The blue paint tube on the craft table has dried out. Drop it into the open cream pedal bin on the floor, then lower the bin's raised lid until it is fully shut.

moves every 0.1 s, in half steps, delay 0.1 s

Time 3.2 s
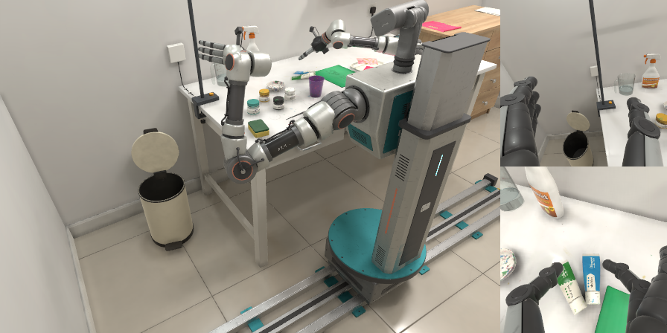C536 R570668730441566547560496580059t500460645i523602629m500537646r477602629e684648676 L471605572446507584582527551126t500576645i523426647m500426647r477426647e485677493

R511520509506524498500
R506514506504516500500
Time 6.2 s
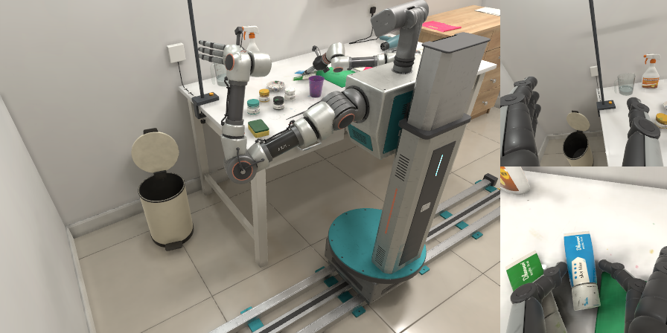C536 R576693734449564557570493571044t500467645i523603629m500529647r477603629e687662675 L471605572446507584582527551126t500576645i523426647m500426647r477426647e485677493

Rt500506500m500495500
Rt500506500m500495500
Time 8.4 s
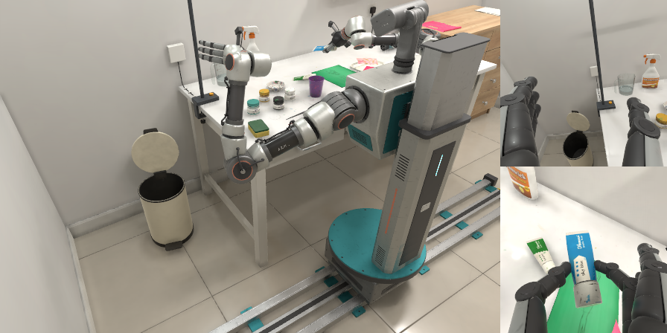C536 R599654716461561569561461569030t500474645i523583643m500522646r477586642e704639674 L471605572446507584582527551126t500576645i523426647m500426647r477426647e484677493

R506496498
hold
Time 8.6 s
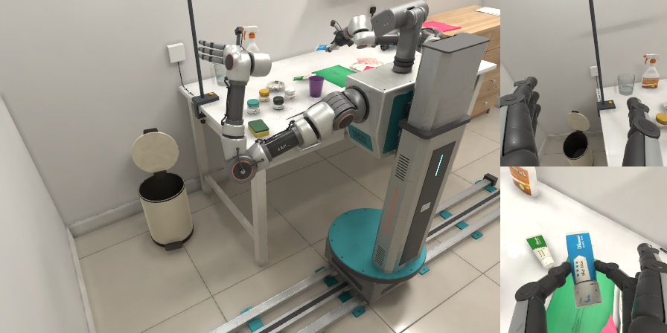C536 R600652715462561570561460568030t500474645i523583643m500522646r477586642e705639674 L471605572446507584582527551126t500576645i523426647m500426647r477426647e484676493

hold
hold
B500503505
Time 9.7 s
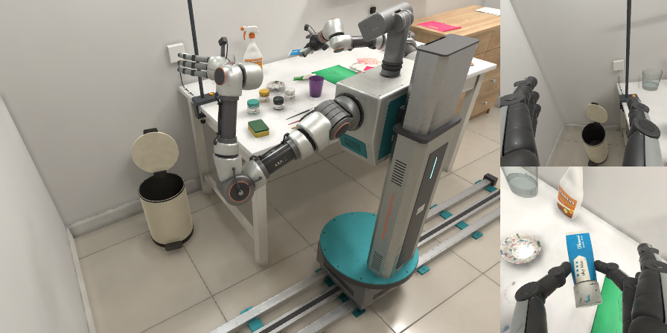C536 R559652700451561563549459577030t500474645i523583643m500522646r477586642e669639676 L454605538433507574572527564126t500576645i523426647m500426647r477426647e481676462

B508545565
B512548569
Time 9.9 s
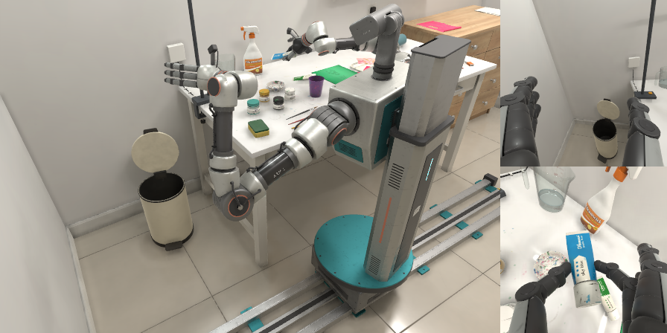C536 R536653689446561558541459581030t500474645i523583643m500522646r477586642e647639675 L446605518426507567566527570126t500576645i523426647m500426647r477426647e480677445

B516550573
R500500500 B519552576
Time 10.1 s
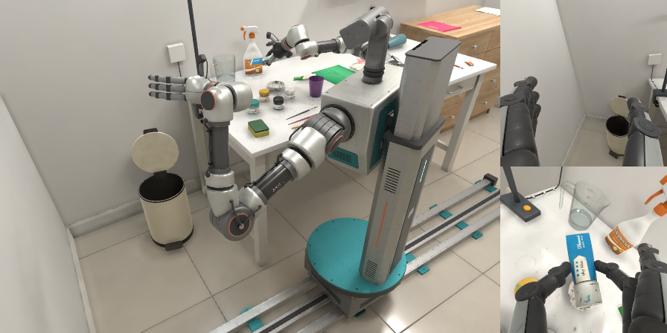C536 R509652674440561552532459585030t500474645i523583643m500522646r477586642e621639673 L438605495419507559558527577126t500576645i523426647m500426647r477426647e479677425

B522554579
B527554580
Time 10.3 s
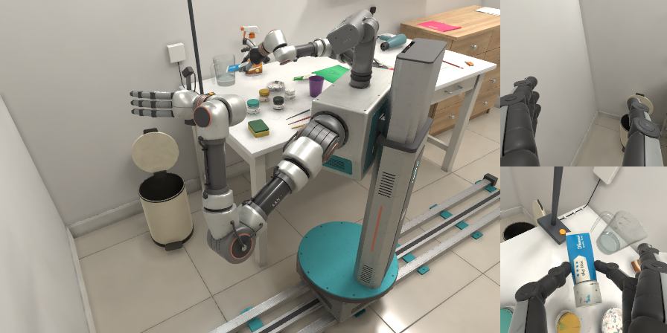C536 R480653656434561544522459589030t500474645i523583643m500522646r477586642e592639668 L431605470413507549549527583126t500576645i523426647m500426647r477426647e481677405

B531552581
B534550580
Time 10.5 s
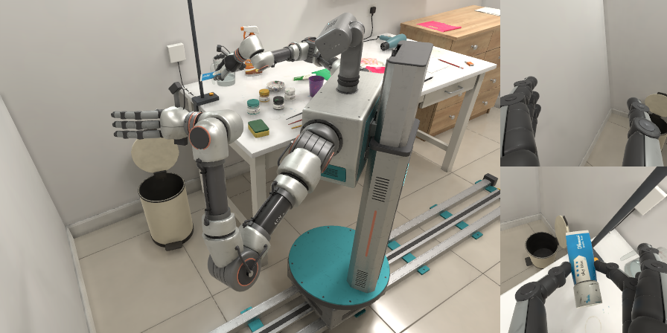C536 R452652634429561536511459591030t500474645i523583643m500522646r477586642e561639660 L427605442408507538538527589126t500576645i523426647m500426647r477426647e483677385

B536547579
B537544578
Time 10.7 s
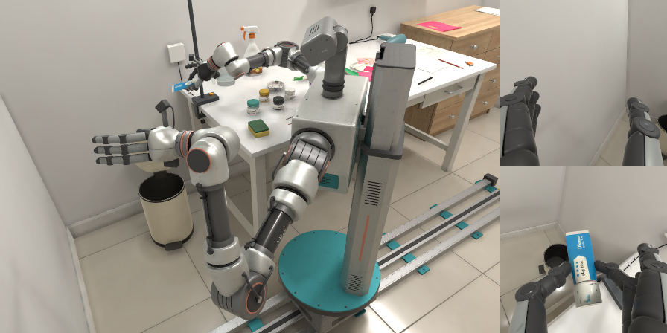C536 R424653610425561527499459591030t500474645i523583643m500522646r477586642e530639650 L424605417404507526527527593126t500576645i523426647m500426647r477426647e487677368

B539539576
B539534572
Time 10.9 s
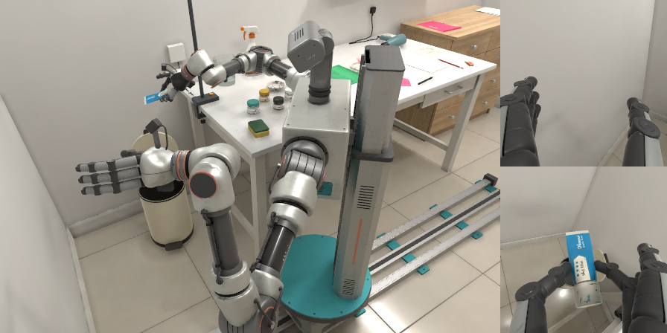C536 R401652585423561517488459590030t500474645i523583643m500522646r477586642e501639637 L424605393401507514515527595126t500576645i523426647m500426647r477426647e493677352

B538531568
B537526564
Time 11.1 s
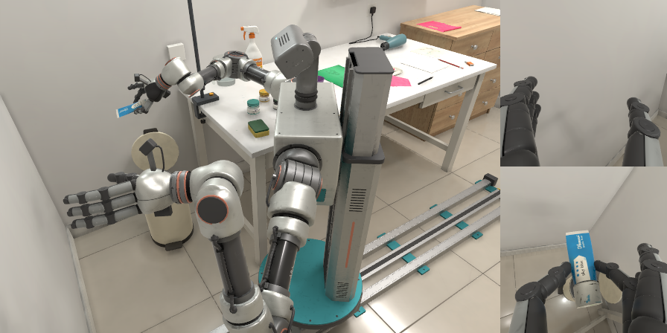C536 R381653561421561508478459589030t500474645i523583643m500522646r477586642e474639624 L425605373400507502504527596126t500576645i523426647m500426647r477426647e499677340

B534521559
B530517553
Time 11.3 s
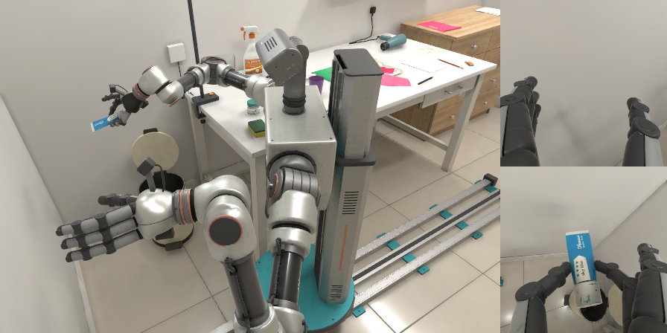C536 R365652538421561500469459586030t500474645i523583643m500521646r477586642e452639611 L429605356401507492494527596126t500576645i523426647m500426647r477426647e505677331

B527514547
B523511540
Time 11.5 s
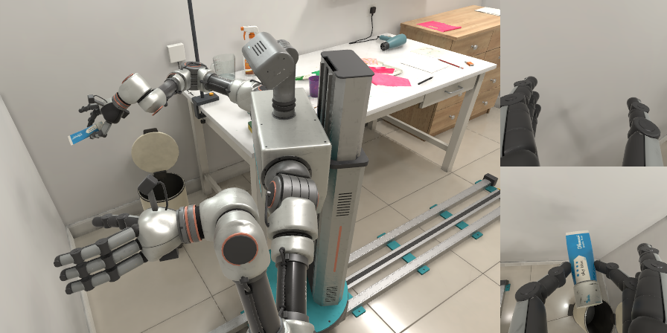C536 R354653519421561494462459583030t500474645i523583643m500522646r477586642e434639599 L433605343402507484486527595126t500576645i523426647m500426647r477426647e511677324

B519508533
B515505525
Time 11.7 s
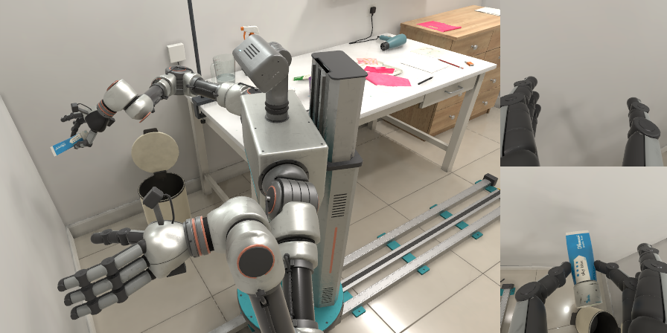C536 R347652505422561489457459580030t500474645i523583643m500521646r477586642e421639589 L437605334403507477480527594126t500576645i523426647m500426647r477426647e516677320

B511504518
B506502510
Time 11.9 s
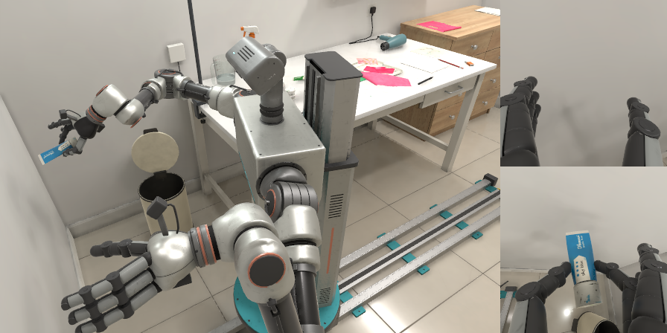C536 R342652496422561485453459578030t500474645i523583643m500521646r477586642e413639583 L439605329404507473476527593126t500576645i523426647m500426647r477426647e519677318

hold
hold
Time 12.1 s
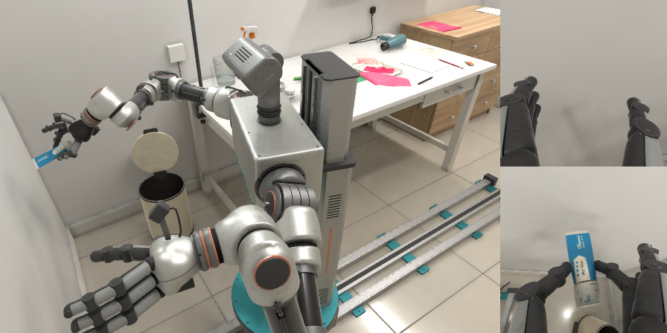C536 R340652491422561484452459577030t500474645i523583643m500521646r477586642e410639580 L441605326404507471474527593126t500576645i523426647m500426647r477426647e521676318

hold
hold
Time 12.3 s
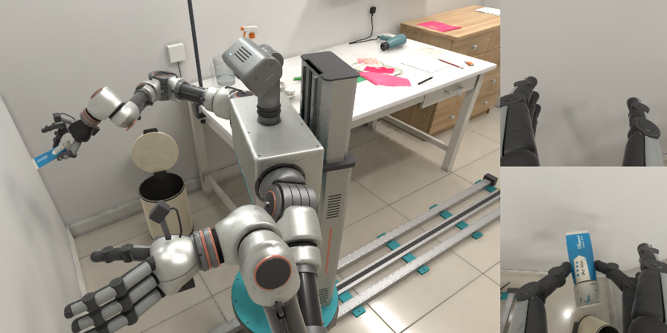C536 R341652492422561484452459578030t500474645i523583643m500522646r477586642e410639580 L441605327404507472474527593126t500576645i523426647m500426647r477426647e521677318

hold
hold
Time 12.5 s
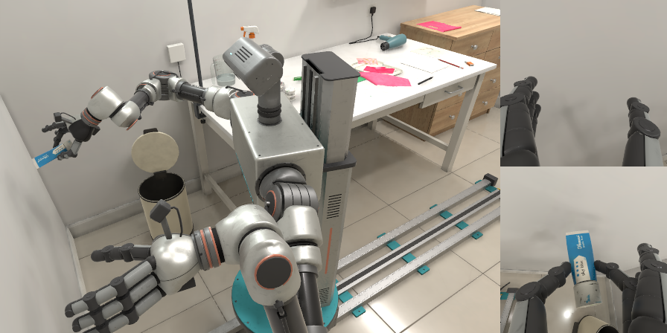C536 R341652492422561484452459578030t500474645i523583643m500521646r477586642e410639581 L441605327404507471474527593126t500576645i523426647m500426647r477426647e521676318

hold
hold
R503510510500502498500
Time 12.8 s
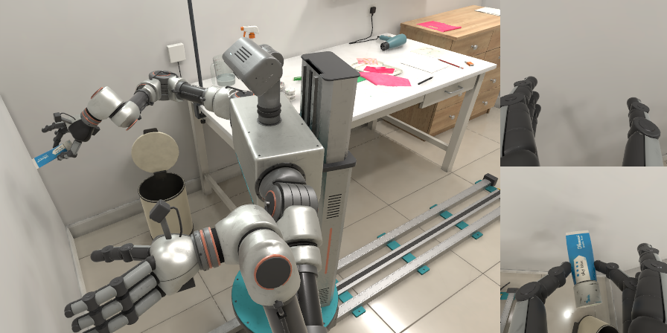C536 R341652492422561484452459578030t500474645i523583643m500521646r477586642e410639581 L441605327404507471474527593126t500576645i523426647m500426647r477426647e521676318

R506522522500504496500
R511538539499508492500
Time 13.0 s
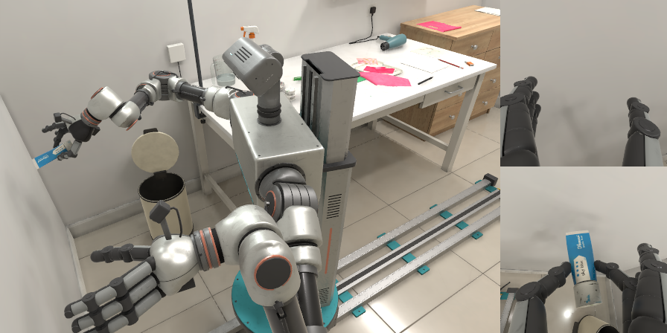C536 R341653493423561484452459578030t500474645i523583643m500521646r477586642e410639581 L441605327404507471474527593126t500576645i523426647m500426647r477426647e521676318

R514554555499510488500
R517568567499512486500
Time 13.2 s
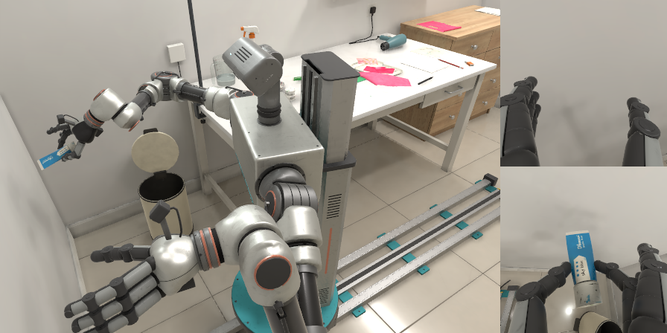C536 R342657497424563486453461579030t500474645i523583643m500521646r477586642e412641584 L441605327404507471474527593126t500576645i523426647m500426647r477426647e521676318

R520572573499514486500e536522547
R520574575499514484500t500516494i500498501m500477491e538514547
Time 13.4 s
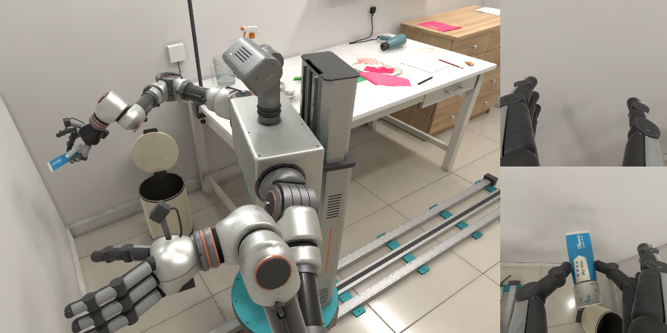C536 R344665504427567489455464582030t500474645i523583643m500521646r477586642e416644589 L441605327404507472474527593126t500576645i523426647m500426647r477426647e521677318

R518576575499516484500t500518494m500475490
R518574575501516486500t500516495m500477492
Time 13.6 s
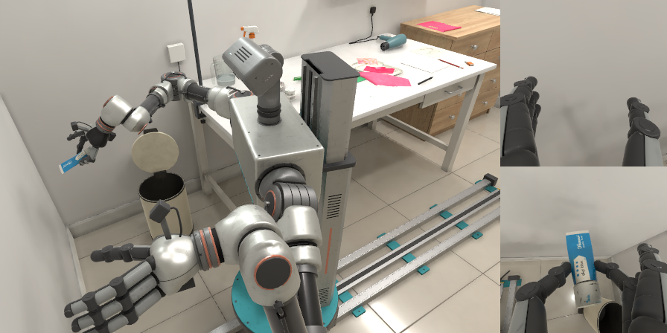C536 R346673513430571493457467584030t500474645i523582643m500522646r477586642e420646595 L441605327404507472474527593126t500576645i523426647m500426647r477426647e521677317

R518574575501514488500t500518494m500475490
R518576575499514488500t500512496i500499500m500482494
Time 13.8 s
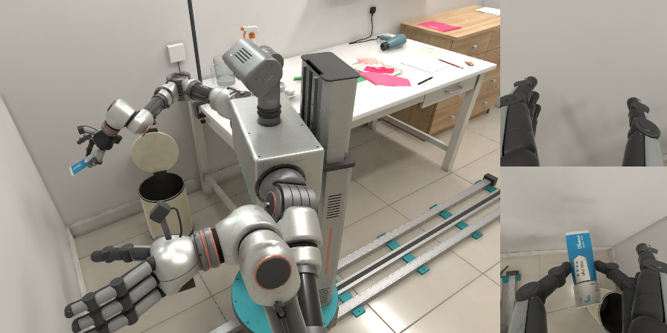C536 R348682521434575497461469587030t500474645i523581644m500522646r477586642e425649599 L441605327404507472474527593126t500576645i523426647m500426647r477426647e521676317

R518576573499514488500t500508498m500489497
R518574573501516488500i500499500e538508529
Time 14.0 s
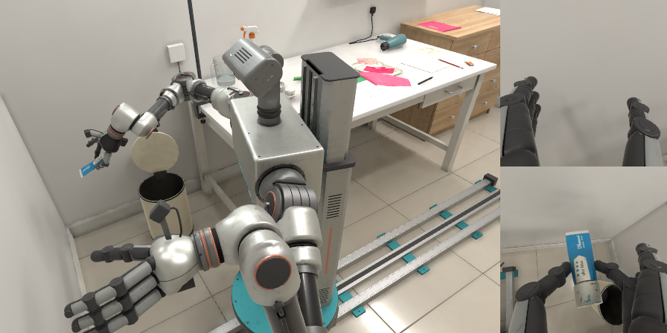C536 R350691530437578500464471589030t500474645i523581644m500522646r477586642e430651604 L441605327404507472474527593126t500576645i523426647m500426647r477426647e521676317

R518574575501516488500i500498501e538506527
R518576575501514490500t500509497m500486495e538508525
